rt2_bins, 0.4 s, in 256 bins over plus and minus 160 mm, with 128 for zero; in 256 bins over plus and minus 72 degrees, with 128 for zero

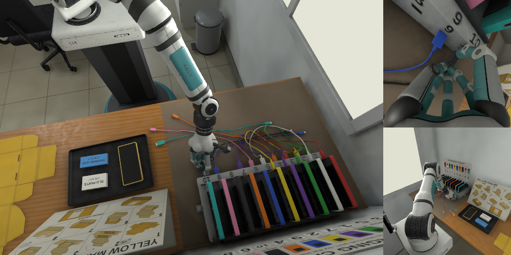R 670 342 841, 60 -16 -78, -25 -97 1, 0, tips 0 -8 149, 41 -14 146, 5 3 145, -3 10 152, -7 0 150. Base. Camera 822 288 1599, -38 6 -92, 19 98 -2

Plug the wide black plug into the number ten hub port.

0 129 128 129 128 128 128 254 128 130 127 126 128 128 127 126 126 130 125 126 132 129 126 128 128 128
